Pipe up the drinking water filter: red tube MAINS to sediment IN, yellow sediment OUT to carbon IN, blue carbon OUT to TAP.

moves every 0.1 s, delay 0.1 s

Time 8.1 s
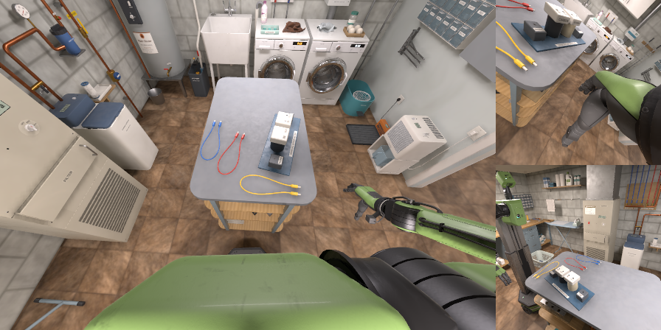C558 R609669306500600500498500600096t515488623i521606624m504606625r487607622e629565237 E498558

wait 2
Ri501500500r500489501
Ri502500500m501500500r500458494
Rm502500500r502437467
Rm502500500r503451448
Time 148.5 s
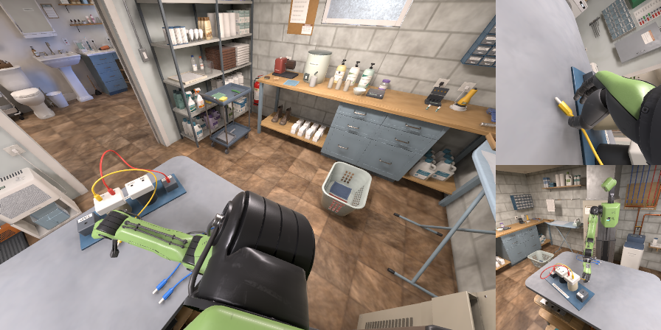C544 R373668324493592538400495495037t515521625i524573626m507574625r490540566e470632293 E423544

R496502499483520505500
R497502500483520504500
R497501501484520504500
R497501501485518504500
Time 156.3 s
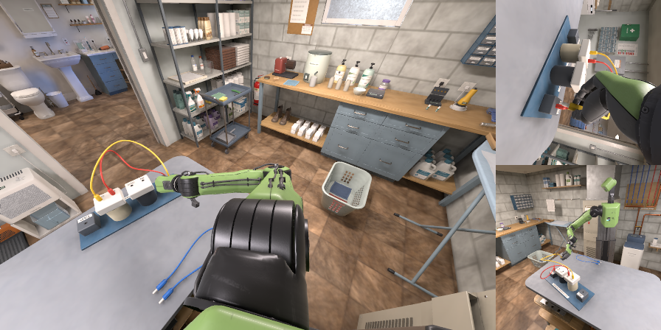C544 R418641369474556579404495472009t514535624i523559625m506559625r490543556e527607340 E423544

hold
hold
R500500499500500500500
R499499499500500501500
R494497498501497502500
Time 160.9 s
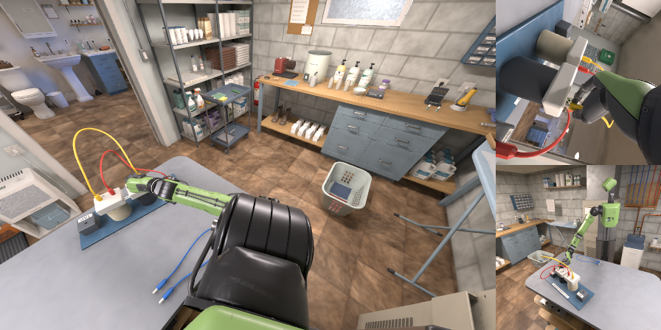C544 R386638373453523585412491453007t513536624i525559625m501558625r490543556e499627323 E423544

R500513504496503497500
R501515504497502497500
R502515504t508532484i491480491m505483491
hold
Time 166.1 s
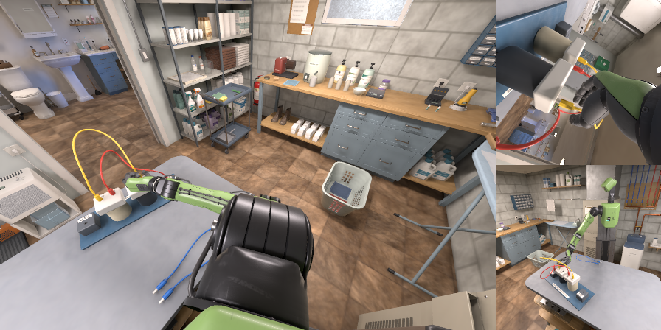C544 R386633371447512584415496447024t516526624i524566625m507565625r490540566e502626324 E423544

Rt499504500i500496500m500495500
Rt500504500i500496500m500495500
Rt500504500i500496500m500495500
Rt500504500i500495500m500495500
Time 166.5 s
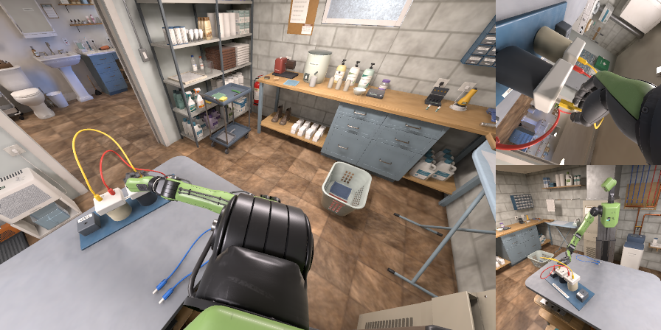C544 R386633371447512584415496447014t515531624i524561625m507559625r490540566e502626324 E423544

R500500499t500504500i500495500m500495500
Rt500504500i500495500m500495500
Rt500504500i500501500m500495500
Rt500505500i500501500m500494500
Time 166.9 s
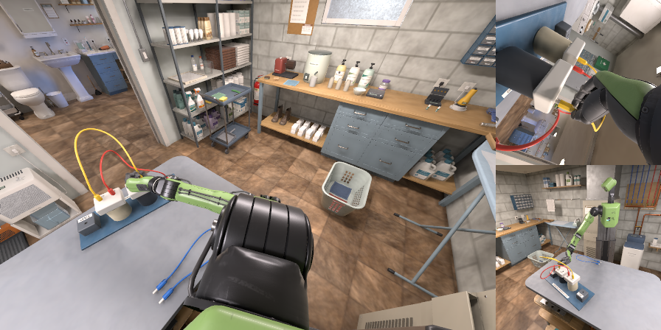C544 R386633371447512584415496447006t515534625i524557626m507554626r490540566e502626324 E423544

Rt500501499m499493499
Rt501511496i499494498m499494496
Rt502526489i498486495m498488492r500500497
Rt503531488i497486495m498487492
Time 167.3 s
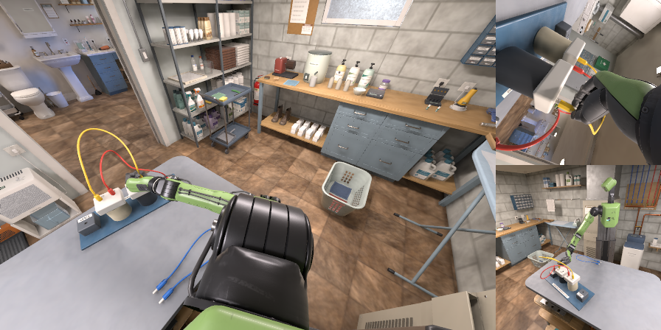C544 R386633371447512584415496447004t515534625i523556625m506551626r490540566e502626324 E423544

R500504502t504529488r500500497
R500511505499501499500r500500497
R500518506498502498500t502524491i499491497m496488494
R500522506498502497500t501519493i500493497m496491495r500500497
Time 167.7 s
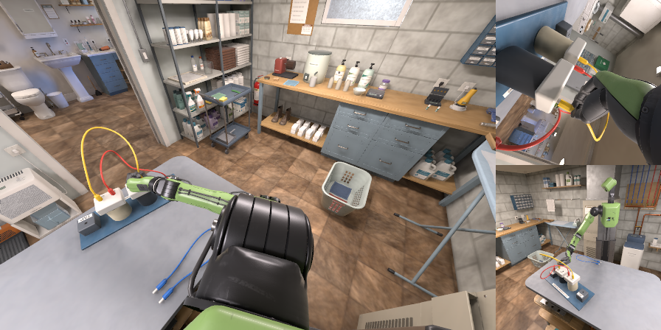C544 R386634372447512584415495447002t516536625i522554625m509551626r490541562e501626324 E423544

R501526506498502496500t501513496i500496498m498493496r500501498
R501527507t501510497i500497499m500494497r500501500
R501525508497502497500r500500502
R502527508497502496500t502512497i499494498
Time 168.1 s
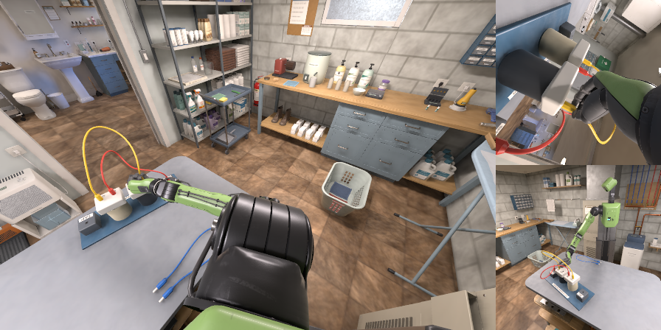C544 R385637373448512584415496448004t513535625i524557626m506552626r490541560e499627324 E423544

R502528508t504513497i499493498m500493497
Rt505514496r500500501
R502518507497501498500t506516495i499492497m499491496
R502501505499499500500
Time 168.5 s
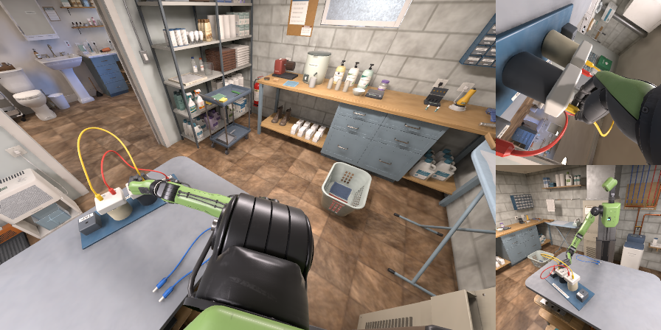C544 R385639374448513585414496448005t506535624i524557626m507554627r490541562e498627324 E423544

R501493503500499501500t510518495i498491497m499489495
R501490502501499501500
R501489501t509519494i497489496m499487494r500500499
Rt507520493m499487493
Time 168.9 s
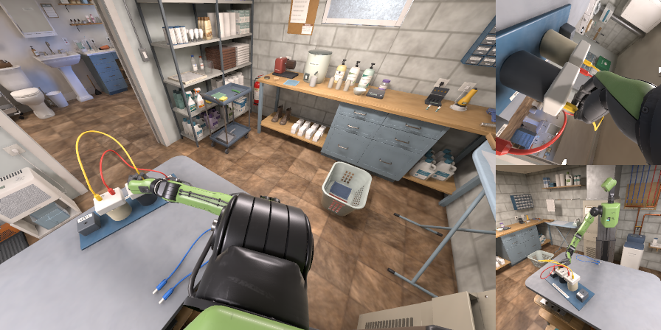C544 R387637372447513584415496447005t510536624i525558626m507554627r490541562e502627323 E423544

R500492500501499502500t507521493m499486493
Rt506522492i497487495m499485492
Rt506523491
Rt506524491i497486495
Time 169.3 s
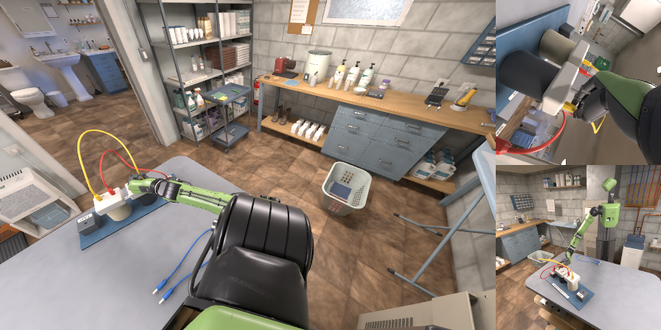C544 R387637371447513584415495447004t511537624i524558626m506555628r490541561e503626323 E423544

Rt507525490i497485494m499484491r500500499
Rt507526489
Rt507527489i497484494m500483491
Rt508528488m501482490
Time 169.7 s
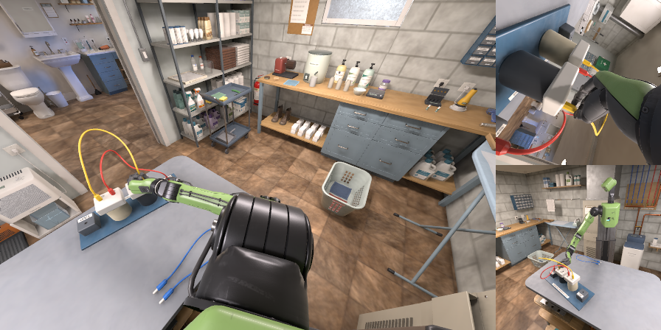C544 R387637372447513584415495447004t510537624i524557626m503554627r490541560e503626323 E423544

Rt508529488
Rr500501500
Rt505519492i496491495m498490493r500500501
Rt503502498i498501498m498503497r500499504
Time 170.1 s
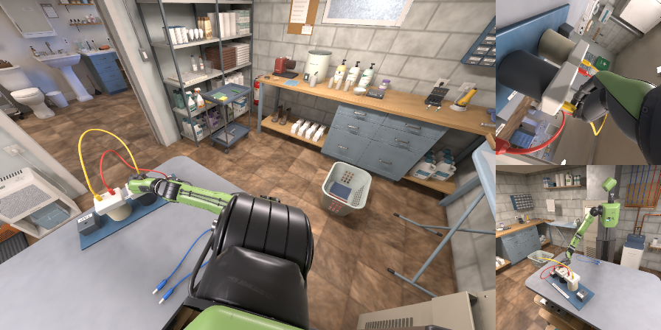C544 R387636372447513584416495447004t512537624i526558626m508555628r490541560e503626323 E423544

Rt503491500i500508499m498511498r500499505
Rt503489501i500508500m499512499
Rt501489501i499507500m500509500r500500502
Rt500496500i499502500m500503500
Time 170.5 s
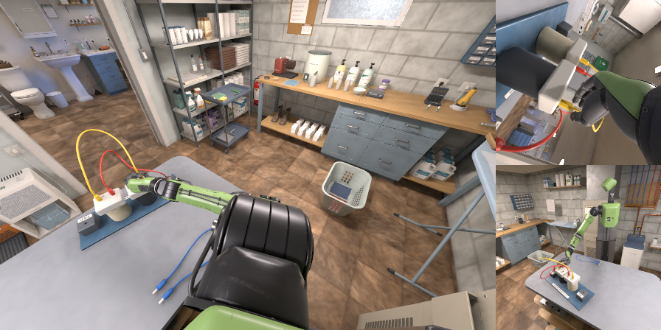C544 R386635372446512584416495446022t515529624i525566625m506566625r490540565e502626324 E423544

hold
R501499498500500499500
R506494490500500498500
R511489482498500497500
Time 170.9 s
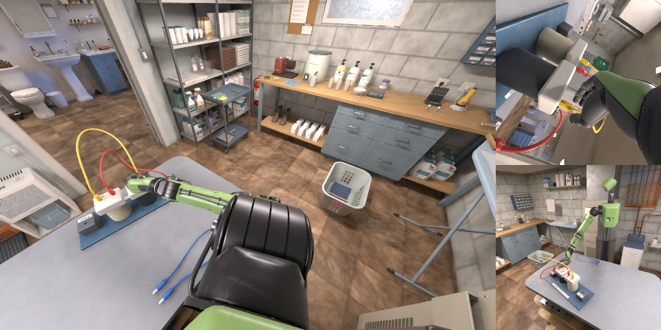C544 R387635371446512584416495447025t515527624i524567625m506567625r490540566e502626323 E423544

R515483475492501497500
R517482469485503498500
R519491463478506499500
R521502459472508499500
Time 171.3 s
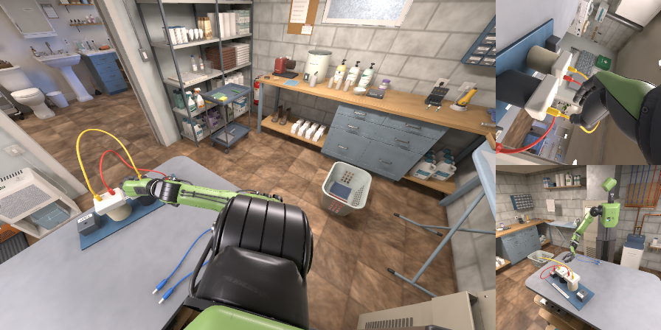C544 R392629361448524582415492449025t515527624i524566625m506567625r490540566e509625325 E423544

R524508458470510499500
R526510458470512499500
R528513460470513499500
R530514461470514498500
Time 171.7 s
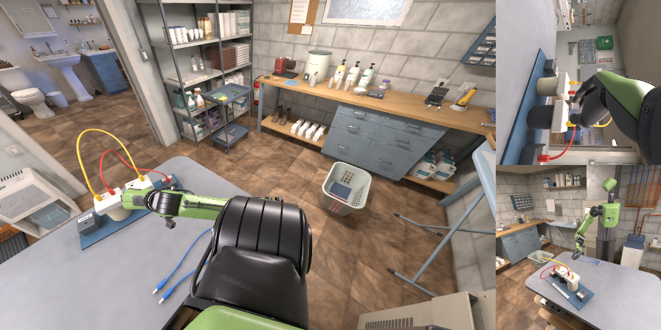C544 R404633341462561569408474472025t515527624i524566625m506567625r490540566e514628320 E423544

R531516463471515498500
R532517464472515497500
R532518465473516497500
R530518468476515497500
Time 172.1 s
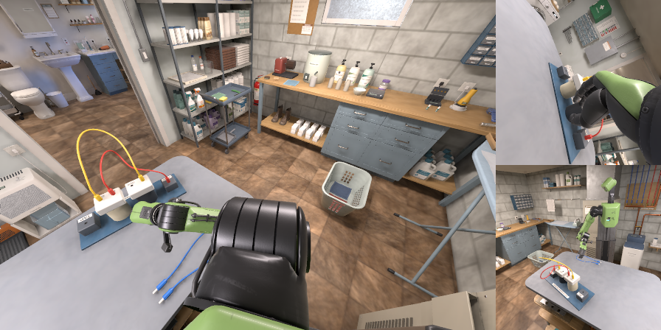C544 R418641325476587544404471505025t515527624i524566625m506567625r490540566e519632312 E423544

R524515475481512497500
R517510483487509498500
R508506492
R502502498498501499500
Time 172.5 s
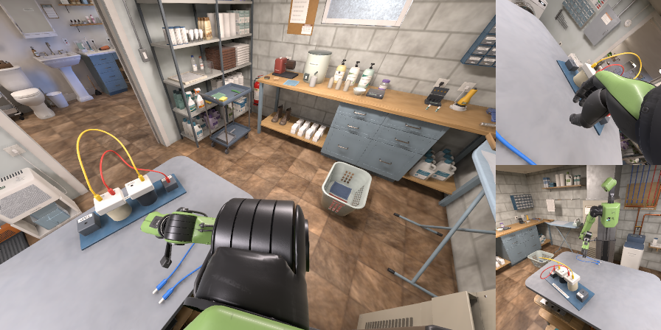C544 R427647315485596524406478527025t515527624i524566625m506567625r490540566e525635304 E423544

hold
hold
B500500502
B500500513
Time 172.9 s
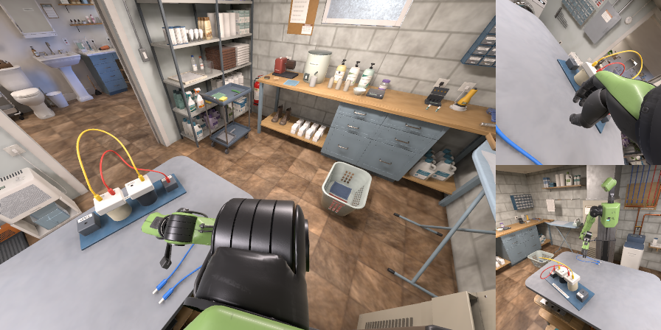C544 R428647314485596524406479528025t515527624i524566625m506567625r490540566e525635304 E423544

B500500530
R499500499 B500500546
B500500550
B500500543
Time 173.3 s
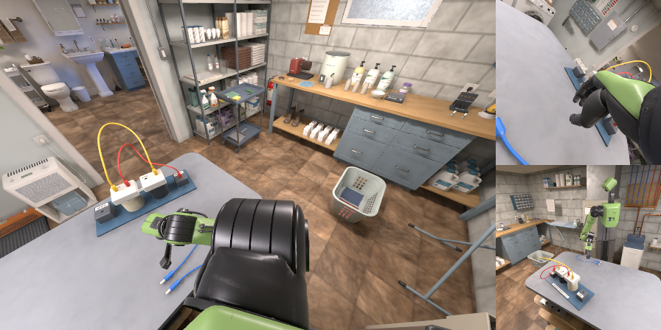C544 R427647314485596524406479528025t515527624i524566625m506567625r490540566e525635303 E423544

B500500526
hold
hold
hold
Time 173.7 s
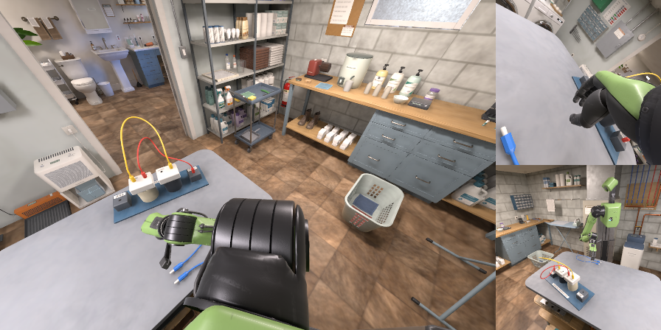C544 R428647314485596524406479528025t515527624i524566625m506567625r490540566e525635303 E423544

R500500500
hold
hold
R500502500
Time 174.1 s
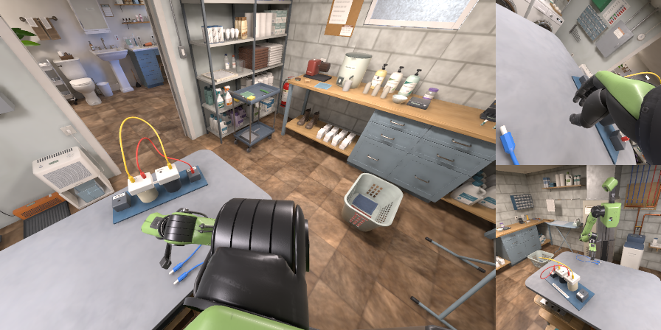C544 R428647314485596524406479528025t515527624i524566625m506567625r490540566e525635304 E423544

R500506500e500507500
R500510500e499512500
R500509500e499511500
hold
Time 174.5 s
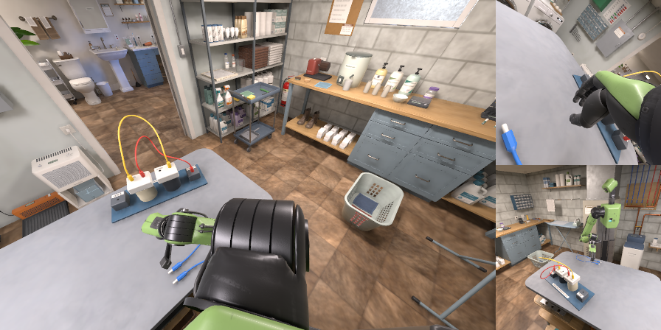C544 R428647314485596524406479528025t515527624i524566625m506567625r490540566e525635303 E423544

hold
hold
hold
R504505495496502500500i500501500
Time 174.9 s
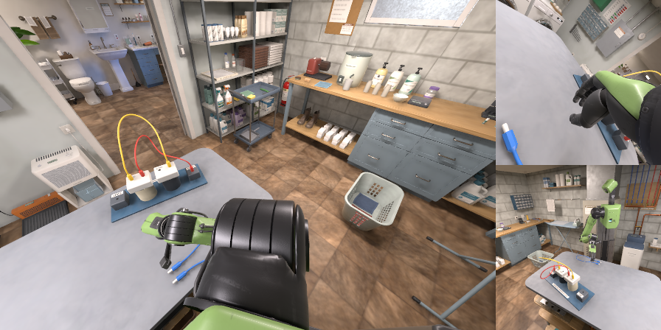C544 R427647314485596524406479528025t515527624i524566625m506567625r490540566e525635304 E423544

R508510489492505500500
R514516481487508499500
R518520475484510499500
R520521473482512499500
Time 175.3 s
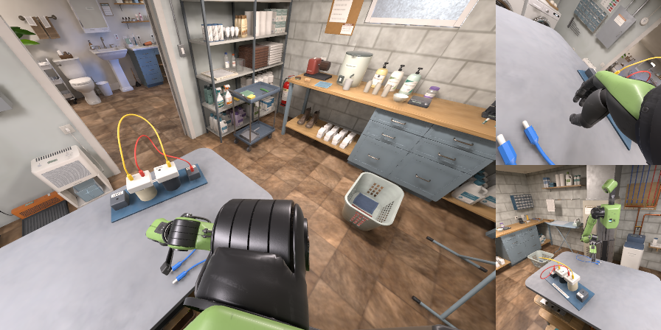C544 R432652308487599511409484538025t515527624i524567625m506567625r490540566e528636299 E423544

R520518474483512498500
R516514479487510498500
R511509485491507499500
R506505492495504499500
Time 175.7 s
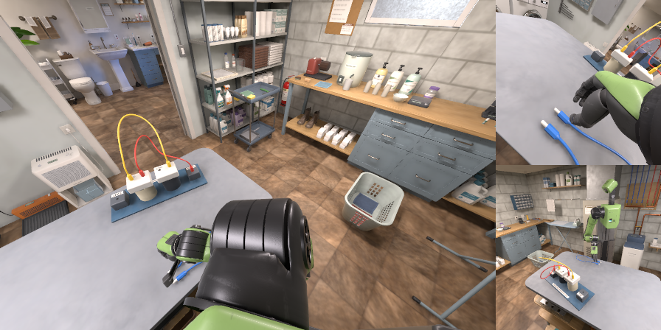C544 R439659298490599491416496554025t515527624i524567625m506567625r490540566e535637289 E423544

hold
hold
hold
R500501500
R500503500
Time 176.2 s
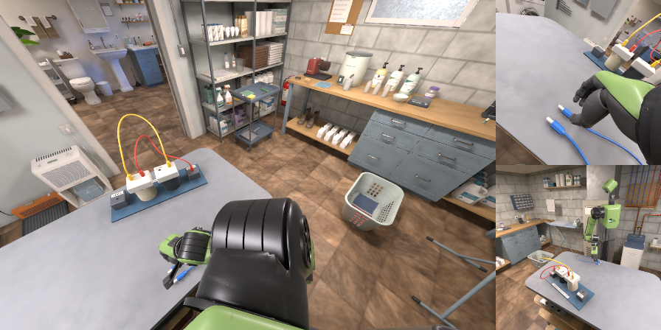C544 R440660296490599488417498556025t515527624i524567625m506567625r490540566e536637286 E423544

R500510500
R500517500499500500500
R500519500
R500516500
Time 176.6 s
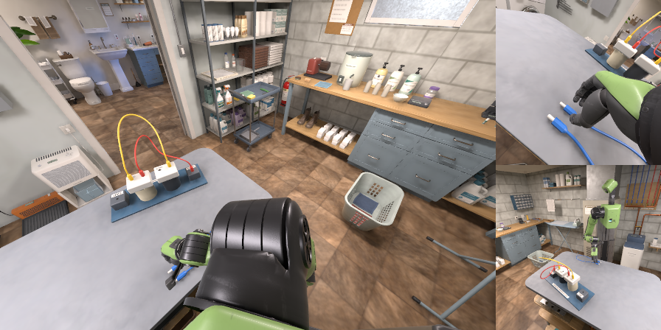C544 R440665296490599488417499556025t515527624i524567625m506567625r490540566e537636286 E423544

R500512500
R500510500500500500500
R500507500
R500505500
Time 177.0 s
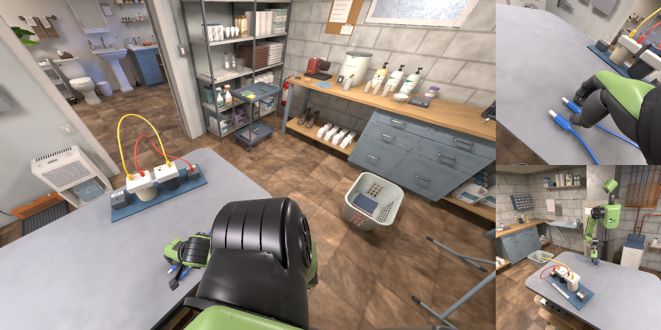C544 R440670296490599487417499556025t515527624i524567625m506567625r490540566e539636285 E423544

R500504500500500500500
Rm500501501
Rm500502501
Rt500499500
Rt500503500i500496500m500498501
Rt500504500m500497501
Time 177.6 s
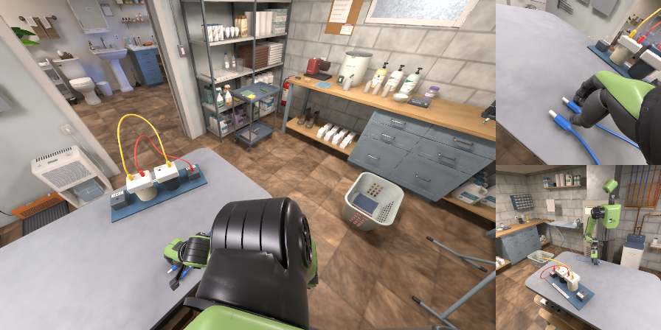C544 R440670297489599487417498556025t515527624i524567625m506566624r490540566e539636285 E423544

Ri500495500
Rt500504500i500495500m500496501
Ri500495500
Rt500499500i499500500m500496500
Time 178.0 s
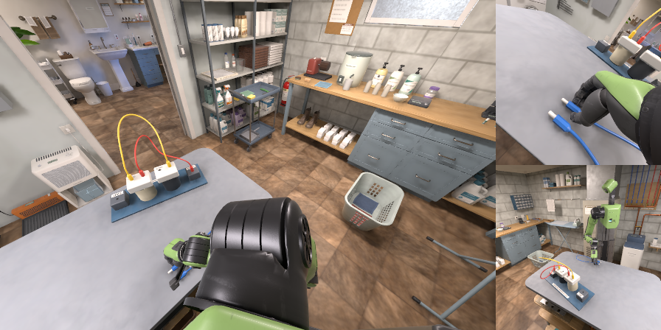C544 R440670297489599487417498556017t515531624i524562626m506564625r490540566e539636285 E423544

Ri500501500m500495500
hold
Rm500496501
Rm500496501
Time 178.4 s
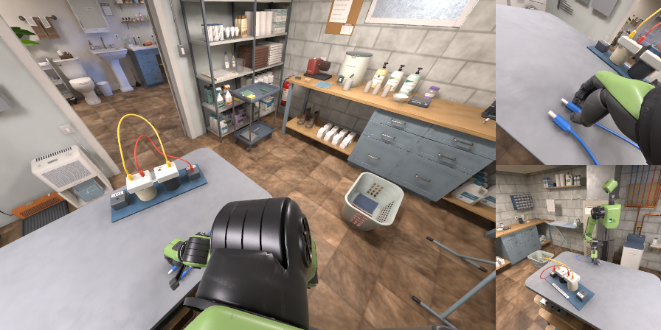C544 R440670297489599487417498556016t515529624i524562626m506559624r490540566e539636285 E423544

hold
Rm500496500
Rm500495500
Rt500507499i499496499m500498499
